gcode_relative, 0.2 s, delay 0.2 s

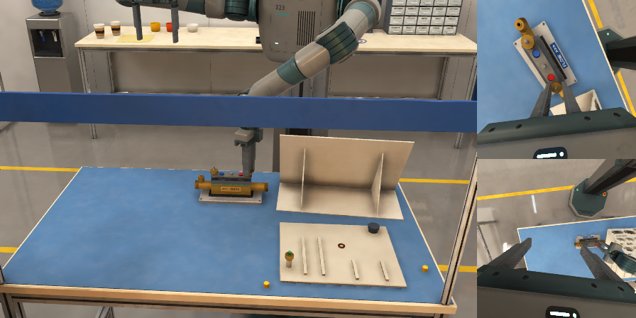R 384 -436 519, 0 0 -100, 0 100 0, 128. L 483 -67 104, 0 0 -100, -99 14 0, 27. Base. Camera 1882 363 889, -85 -28 -45, -32 95 0

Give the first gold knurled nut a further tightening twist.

T2 G91 G1 X0.0 Y0.0 Z0.0 A0.1 B-0.1 C-23.6 S17.2
